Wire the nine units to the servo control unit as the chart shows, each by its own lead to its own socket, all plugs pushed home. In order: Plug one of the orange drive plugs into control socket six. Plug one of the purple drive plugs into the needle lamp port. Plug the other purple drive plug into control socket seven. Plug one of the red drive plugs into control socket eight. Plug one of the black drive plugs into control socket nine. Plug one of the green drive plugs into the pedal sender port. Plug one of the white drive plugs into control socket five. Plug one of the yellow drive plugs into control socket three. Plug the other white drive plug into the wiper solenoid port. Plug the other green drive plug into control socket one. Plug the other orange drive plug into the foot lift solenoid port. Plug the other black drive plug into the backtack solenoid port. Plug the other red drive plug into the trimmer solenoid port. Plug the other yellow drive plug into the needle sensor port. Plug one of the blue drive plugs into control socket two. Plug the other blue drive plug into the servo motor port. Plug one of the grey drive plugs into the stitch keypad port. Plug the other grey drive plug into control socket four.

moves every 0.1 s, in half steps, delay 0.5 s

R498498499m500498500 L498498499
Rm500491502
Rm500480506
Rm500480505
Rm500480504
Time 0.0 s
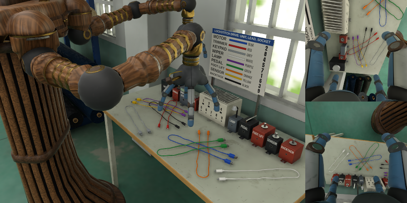C526 R531615477500600500505500600196t500390679i609500679m500609679r391500679e464557398 L545606620500600500495500400195t500610679i610500679m500390679r390500679e468550690

Rm500479503
Rm500479502
Rm500479501
Rm500480499
Rm500480498
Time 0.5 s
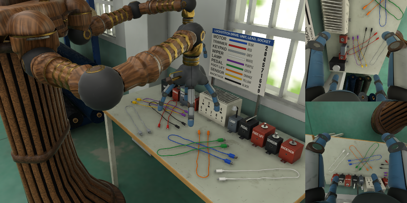C526 R531615477500600500505500600181t500390679i609500679m500591684r391500679e464557398 L545606620500600500495500400195t500610679i610500679m500390679r390500679e468550689

Rm500480497
Rm500480496
Rm500481495
Rm500481494
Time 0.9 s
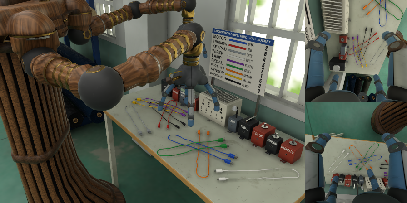C526 R531615477500600500505500600157t500390679i609500679m500566686r391500679e464557398 L545606620500600500495500400195t500610679i610500679m500390679r390500679e468550689

Rm500482493
Rm500482492
R494498498m500483491
Rm500483490
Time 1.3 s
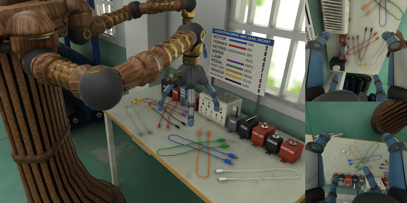C526 R531615477500600500505500600130t500390679i609500679m500539682r391500679e464557398 L545606620500600500495500400195t500610679i610500679m500390679r390500679e468550689

Rm500484489 L496498499
Rm500485489
Rm500486488
R497500501m500486487 L497498503
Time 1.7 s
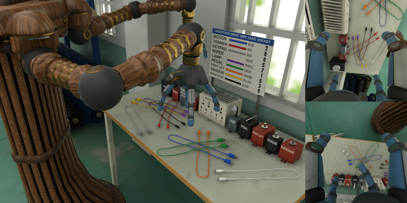C526 R531615477500600500505500600108t500390679i609500679m500518673r391500679e464557397 L545606620500600500495500400195t500610679i610500679m500390679r390500679e468550689

R496504507500504500500m500487487 L494498511500498500500
R494510517500508500500m500488486 L490498524500494500500
R492522531500514500500m500489486 L481498546500490500500
R489532541500520500500m500490485 L473500565500488500500
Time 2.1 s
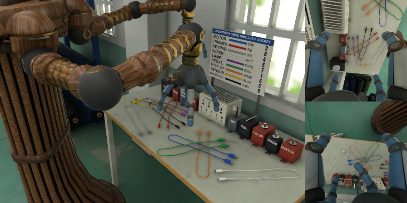C526 R530615477500600500505500600092t500390679i609500679m500501661r391500679e464557397 L545606620500600500495500400195t500610679i610500679m500390679r390500679e468550690

R487534546501522498500m500491485 L465500581500484500500e446502537
R486534548501522498500m500492484 L461498588500482500500e437498538
R488536544500522500500m500495487e527514526 L456498589500480500500e433500537
R490536545500520500500m500497490e529512528 L453498586500480500500
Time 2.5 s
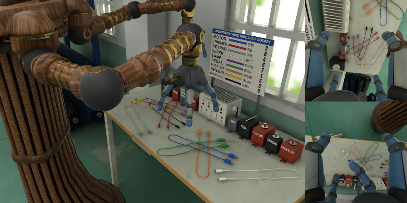C526 R530617480500600500509500600076t500390679i609500679m500486645r391500679e466559399 L544606624500600500498500400195t500610679i610500679m500390679r390500679e464551693

R490534545500520500500m500499492 L452498583500480500500
R488534544500522500500m500500493 L449498580502482501500
R488534542503522499500m500501494 L445498579502482501500
R488536542503522499500m500501496 L442498576501480503500
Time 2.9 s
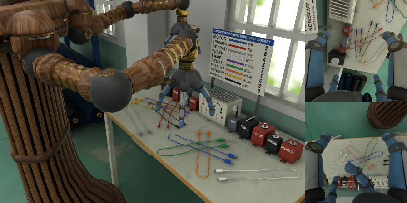C526 R528625490500600500526500597065t500390679i609500679m500475627r391500679e471562404 L537606642500600500510500401195t500610679i610500679m500390679r390500679e449551702

R488536542500522500500 L439496571499480502500e431502519
R490536543500520500500m500500499 L438496568500480500500e427498516
R490534545501520498500 L434498567502480501500e426500514
R488534544501522498500 L433498564502482501500e425504511
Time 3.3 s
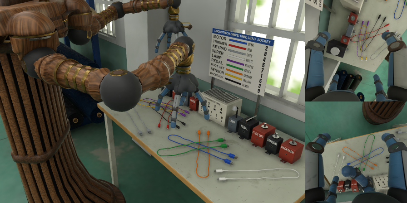C526 R526633500500600499542501591064t500390679i609500679m500474617r391500679e476566409 L527606661501600500525500403195t500610679i610500679m500390679r390500679e432553709

R488534544502522501500 L431498562500482500500e426504507
R490536543502522501500 L429498557499480502500
R488536542500522500500 L426498554501480503500
R488534542501520498500 L427498550502482501500
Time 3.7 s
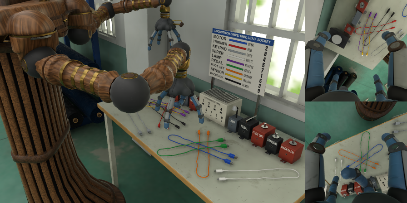C526 R524642511500600499558500582065t500390679i609500679m500474614r391500679e482570416 L512606679500600500541500409195t500610679i610500679m500390679r390500679e414553714

R489530539501518498500e519518533 L433498543500484500500e436500496
R492524531501516498500e515514530 L443496534499486502500
R493516521500512500500e512510523 L459496522499490502500
R496510511502506501500 L475498511500494500500
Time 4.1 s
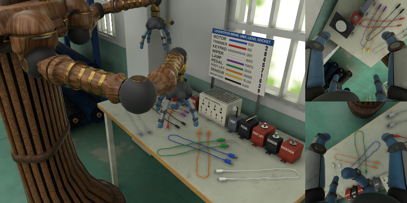C526 R522650522499600499571501570065t500390679i609500679m500474614r391500679e487576424 L497606693500600500554500416195t500610679i610500679m500390679r390500679e396554715

L489498503
R496500499
L497498497
hold
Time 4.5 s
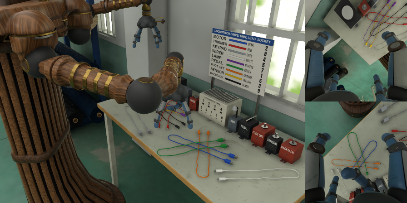C526 R520655529500600499579501561065t500390679i609500679m500474614r391500679e490579430 L485606701500600499562499422195t500610679i610500679m500390679r390500679e383555714

R498498499
hold
L497496497
L495494496
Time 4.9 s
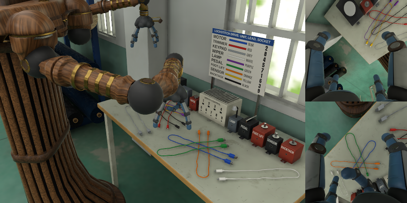C526 R520656530500600500580500560065t500390679i609500679m500474614r391500679e490579430 L484606702500600500563500423195t500610679i610500679m500390679r390500679e381555714

hold
L497498497
hold
Rt500495498
Rt500481490
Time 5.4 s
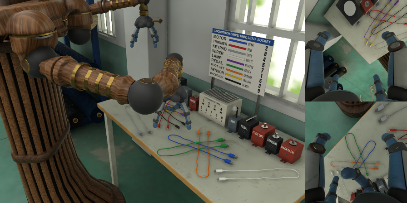C526 R520656530500600500580500561065t500390679i609500679m500474614r391500679e490579430 L483606702500600500563500423195t500610679i610500679m500390679r390500679e381555714

Rt500496498
Rt500504501
Rt500530512
Rt500531511
Rt500531509
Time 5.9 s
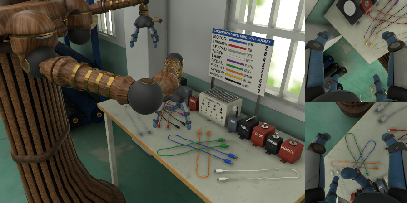C526 R520656530500600500580500561071t500384676i609500679m500474614r391500679e490579430 L483606701500600500563500423195t500610679i610500679m500390679r390500679e381555714

Rt500532506
Rt500536502
Rt500536499
Rt500536495
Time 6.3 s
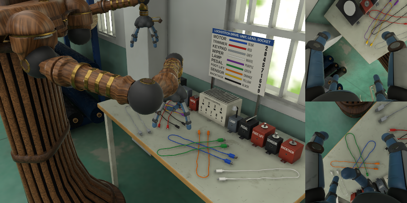C526 R520656530500600500580500561052t500403683i609500679m500474614r391500679e490579430 L483606701500600500563500423195t500610679i610500679m500390679r390500679e381555714

Rt500534492
Rt500533489
Rt500532486
Rt500530483 B500500503
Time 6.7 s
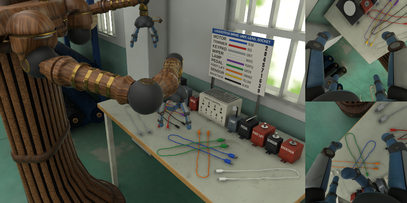C526 R520656530500600500580500561015t500440689i609500679m500474614r391500679e490579430 L483606701500600500563500423195t500610679i610500679m500390679r390500679e381555714

Rt500528481 B500498512
Rt500526478 B500496524
Rt500523476 B501495535
Rt500520476 B501494545
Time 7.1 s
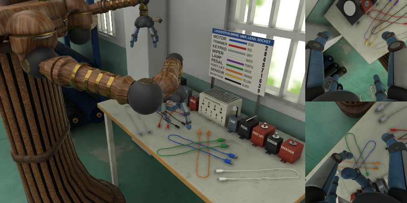C526 R520656530500600500580500561000t500488676i609500679m500474614r391500679e490579430 L483606701500600500563500423195t500610679i610500679m500390679r390500679e381555714

Rt500515478 B501493555
Rt500514480 B501492563
Rt500513480 B502491569
Rt500513480 B502490573
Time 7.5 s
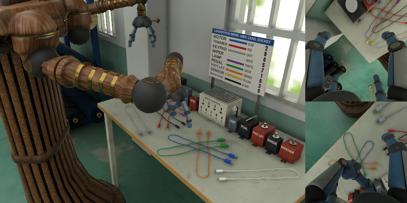C526 R521656538500600500575500566000t500517655i609500679m500477612r391500679e498579436 L473606707500600500568500427195t500610679i610500679m500390679r390500679e370555712

B501489576
Rt500513480 B501489577
B502490576
B502490573
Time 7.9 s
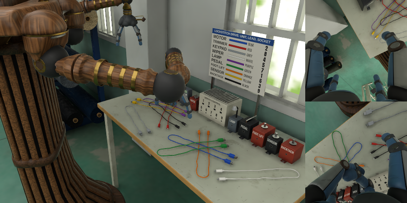C526 R520656562500600500562500579000t500521649i609500679m500478611r391500679e516579458 L441606719500600500581500441195t500610679i610500679m500390679r390500679e339555705

Rt500513480 B501491568
B501492562
B501493554
Rm500497502 B501494544
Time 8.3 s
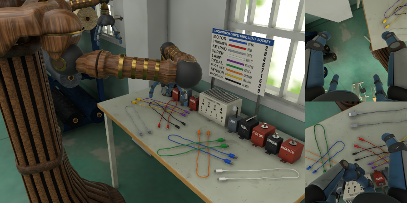C526 R513656590500600500542500591000t500521647i609500679m500478611r391500679e533579488 L400605724500600500592499461195t500610679i610500679m500390679r390500679e304555688

B501495533
B500497522
B500499510
hold
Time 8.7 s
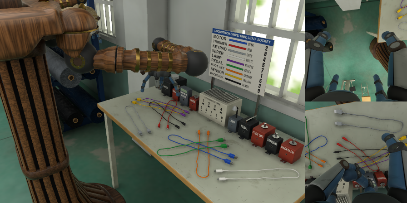C526 R502656612500600500524500597000t500521647i609500679m500478611r391500679e541579515 L365606722501600500598499479195t500610679i610500679m500390679r390500679e278555668

hold
hold
hold
Rt500513482i498500501m500497503r502500501
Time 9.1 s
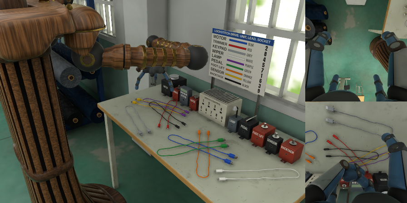C526 R497656619500600500517500599000t500521646i609500679m500478610r391500679e543579526 L353606720501600500599499486195t500610679i610500679m500390679r390500679e270555659

Rt500511492i491501504m500499525r509501504
Rt500513501i455503512m500516555r545502512
Rt500511507i437504511m499542573r563503511
Rt500511503i441504507m499543573r559503507
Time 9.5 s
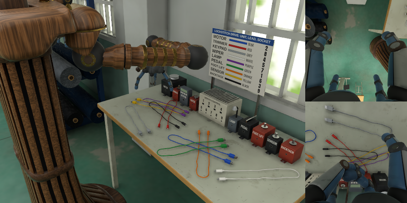C526 R497656619500600500517500599000t500521646i609500679m500478610r391500679e543579526 L353606720500600500599500486195t500610679i610500679m500390679r390500679e270555659

Rm499545571
Rt500521485i485501499m499548573r515501499
Rt500517488i487500498m499533568r513500498
Rt500507493i441497469m499496539r558497469
Rt500501491i419495394m500476465r582496393
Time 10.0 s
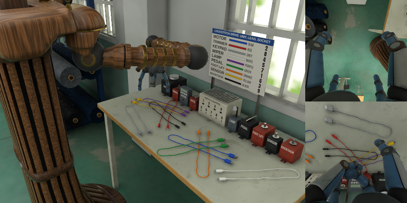C526 R497656619500600500517500598000t500508672i564503691m500481616r436502691e543579525 L353606720500600500599500486195t500610679i610500679m500390679r390500679e270555659

Rt500494488i467497345m501515414r533498342
Rt500495488i502497349m501543409r496498346
Rt500498489i532491378r494502348
Rt500496495i540504432m501542461r462501384
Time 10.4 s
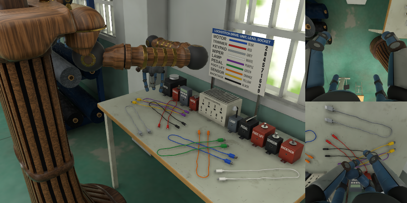C526 R497656619500600500517500598000t500499678i525504687m500478618r475503687e543579525 L353606720500600500599500486195t500610679i610500679m500390679r390500679e270555659

Rt500496500i533505438m500543461
Ri533505438r461504392
Rt500486502i510504457m500543461r492503410
Rt500486502i496503496m500542461r509502461
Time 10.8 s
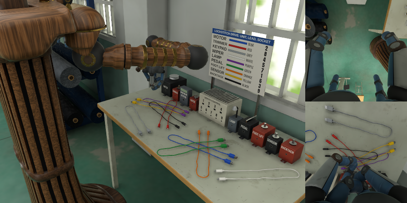C526 R497656619500600500517500598000t500492667i477498592m500468566r523500633e543579525 L353606720500600500599500486195t500610679i610500679m500390679r390500679e270555659

Rt500468515i497503511r489503515
Rt500465515i499503513r489502515
Rt500463512i502503515r489498515
Rt500460505i504502515m500539459r488499514
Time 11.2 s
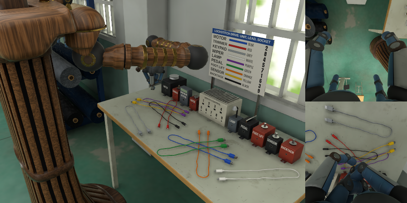C526 R497656619500600500517500598000t500485666i481497590m500467565r524498633e543579525 L353606720500600500599500486195t500610679i610500679m500390679r390500679e270555659

Rt500460501i504501515r487500513
Rt500460496i505500515m501539459r487500513
Rt500473496i506500515r486500512
Rt500485497i507500515r485500512
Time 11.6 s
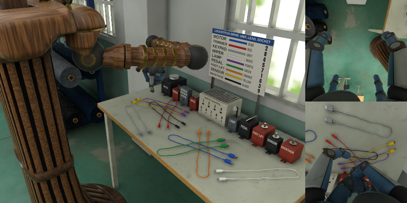C526 R497656619500600500517500598000t500450680i477499603m500469567r516501644e543579525 L353606720500600500599500486195t500610679i610500679m500390679r390500679e270555659

Rt500494499i508500514r484500511
Rt500497499i509500514r483500510
Ri510500514r483500509
R499502497t500499500i511500513r482500508 L499500496
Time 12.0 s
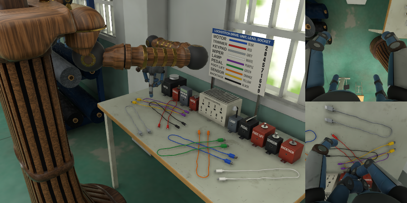C526 R497656619500600500517500598049t500401681i481500621m500469567r502500660e543579525 L353606720500600500599500486195t500610679i610500679m500390679r390500679e270555659

R499514497i511500513r482500507e499516504 L499512496e503516505
R501528496i512500512r481500506e499530504 L501528498e503532505
R501538496i513500512r481500505e499540504 L501538498e504540506
R501534498i514500511r480500504e499538504 L501532498e505538504
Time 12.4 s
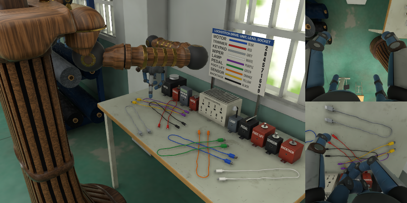C526 R497656619500600500517500598059t500391679i492500641m500469567r480500674e543579525 L353606720500600500599500486195t500610679i610500679m500390679r390500679e270555659

R499520497i515500511r480500503e498528506 L499520496
Ri515500510r480500502e499510504
Rt500499500i516500509r480500501
Rt500496499i517500508r479500500 L499498496
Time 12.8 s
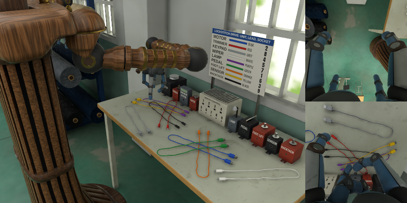C526 R497661619500600500517500598059t500390679i504500654m500469567r461500682e543585525 L353610720501600500599499486195t500610679i610500679m500390679r390500679e270560659

Rt500495499i517500507r479500499
R501500498i518500506r479500498
Rt500510502i498500503r514500500
Rt500535509i494500502
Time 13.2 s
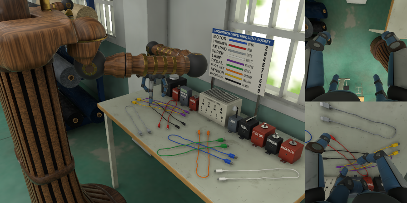C526 R497665619500600500517500599060t500390679i524500669m500469567r434500686e543588525 L353614720500600500599500486195t500610679i610500679m500390679r390500679e270563659

Rt500537509i493500502
Rt500541504r520500499
Rt500542497r520500498
Rt500541494r520500497
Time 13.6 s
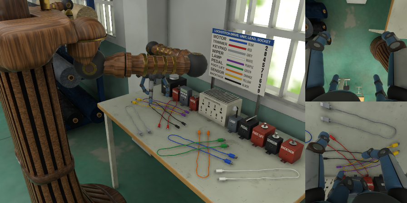C526 R497665619500600500517500598064t500385678i541500676m500469567r413500685e543588525 L353614720500600500599500486195t500610679i610500679m500390679r390500679e270563659

Rt500539488r517500496
Rt500536484r513500496
Rt500533480r510500496
Rt500529478
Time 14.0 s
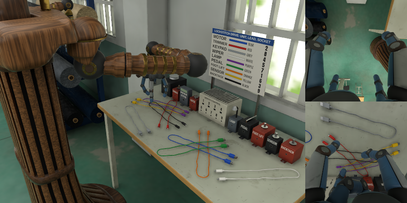C526 R497665619500600500517500598011t500439686i535500679m500469567r444500685e543588525 L353614720500600500599500486195t500610679i610500679m500390679r390500679e270563659

Rt500525478
Rt500521480
Rt500517483
R506498496503500499500t500515484
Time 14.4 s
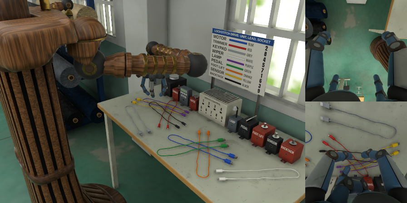C526 R497665619500600500517500598000t500487669i535500679m500469567r462500681e543588525 L353614720500600500599500486195t500610679i610500679m500390679r390500679e270563659

R516498490507500498500t500514484
R533496481513500498500t500512485
R558494471524500497500t500509489
R578492462531500495500e514514378
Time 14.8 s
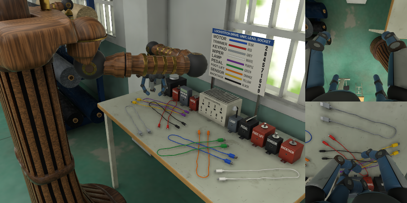C526 R497665619500600500517500598000t500514646i535500679m500469567r465500679e543588525 L353614720500600500599500486195t500610679i610500679m500390679r390500679e270563659

R583492460533500494500e507518368
R580492461533500494500e497524373
R578494462533500494500e487532372
R579494463533500494500t500501497
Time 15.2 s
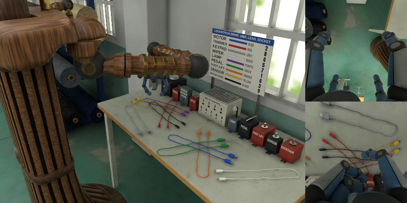C526 R503664617501600507517493598000t500531626i535500679m500469567r465500679e545590513 L353614720500600500599499486195t500610679i610500679m500390679r390500679e270563659

R581494463533500494500
R579494463533500496500
R580494461533500494500e454544395
R578494462532500493500
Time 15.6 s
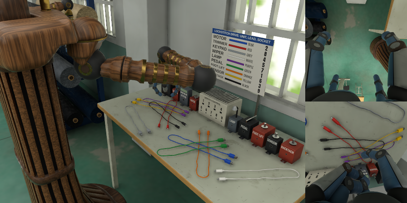C526 R523663609506594534516465592000t500533625i535500679m500469567r465500679e545594484 L353614720500600500599499486195t500610679i610500679m500390679r390500679e270564659

R569494468529500495500
R554496476522500497500
R537498483516500497500
R518498489509500497500
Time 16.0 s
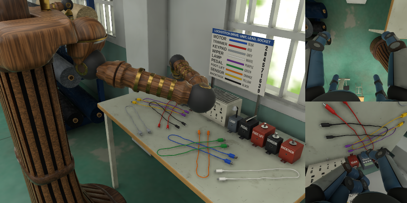C526 R540661602509583556514444581000t500533624i535500679m500469567r465500679e536604459 L353614720501600500599499486195t500610679i610500679m500390679r390500679e270564659

R506498494
Rt500502497
hold
hold
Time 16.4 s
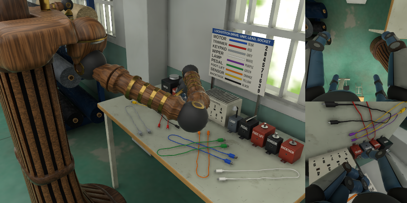C526 R552660598511573568512431572000t500533625i535500679m500469567r465500679e528611446 L353614720500600500599500486195t500610679i610500679m500390679r390500679e270564659

hold
R501506485497500501500t500501497
R502514469493502502500
R506524443489504503500e492480474
R507532420482504505500e490468465
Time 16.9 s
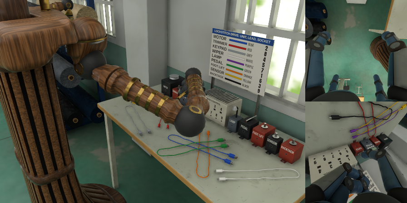C526 R554660597512571570511429570000t500533624i535500679m500469567r465500679e527612445 L353614720500600500599500486195t500610679i610500679m500390679r390500679e270564660

R510536411479506506500t500501497e489464463
R508540410477506505500e488470467
R510540411477504505500e488472471
R510540413477504505500t500501497e488472471
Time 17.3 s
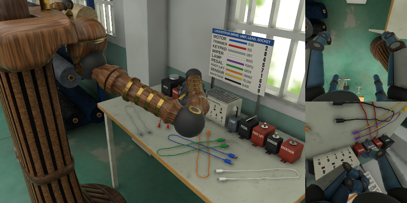C526 R554663591512574566513433573000t500533624i535500679m500469567r465500679e526610442 L353614720500600500599500486195t500610679i610500679m500390679r390500679e270564660

R508544418479504506500e490478478
R507550428482504505500e492490487
R505550451487504502500t500502497e494504494
R502546475493502502500t500502498e499512504
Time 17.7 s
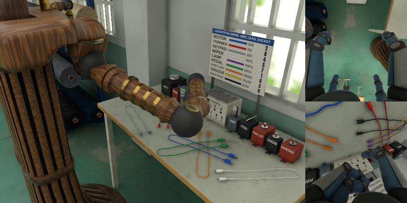C526 R557673568512585551519448583000t500533624i535500679m500469567r465500679e522603433 L353614720500600500599500486195t500610679i610500679m500390679r390500679e270564660

R501534492e502512507
R499520497t500501497
R498508499t500501498
Rt500501498
